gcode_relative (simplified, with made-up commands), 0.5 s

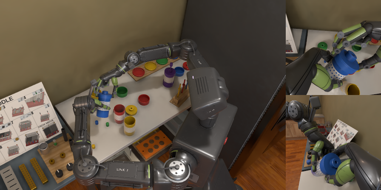R 524 -51 1093, -18 59 -79, 81 54 22, 62, tips 14 13 124, 24 90 128, 6 89 125, -10 43 56, -22 42 50. L 517 -13 1046, -45 -55 -70, -89 20 41, 51, tips 15 -11 125, 24 -77 125, 6 -78 125, -10 -43 56, -22 -42 51. Base. Camera -28 694 2148, 28 -60 -75, -88 -48 5

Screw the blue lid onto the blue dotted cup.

T1 G91 G1 X-1.8 Y4.1 Z1.3 A-18.2 B23.6 C-39.5 S46.9
T1 M100 (thumb) 2.1 0.2 -0.1
T2 G91 G1 X0.9 Y1.0 Z-1.2 A2.6 B-13.4 C15.9 S36.5
